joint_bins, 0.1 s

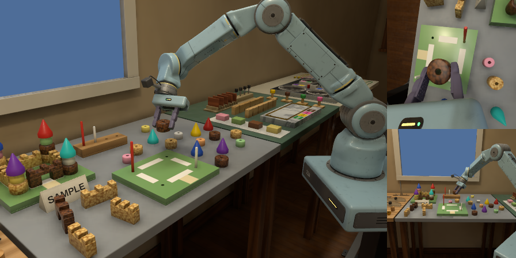R joints 11 41 -2 84 30 69 53, 677 -4 147, 24 59 -77, 93 -38 -1, 41. Torso joints 509. Camera 609 892 439, -4 -94 -33, -100 4 1

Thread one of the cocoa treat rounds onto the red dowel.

124 132 126 117 127 130 137 133 128
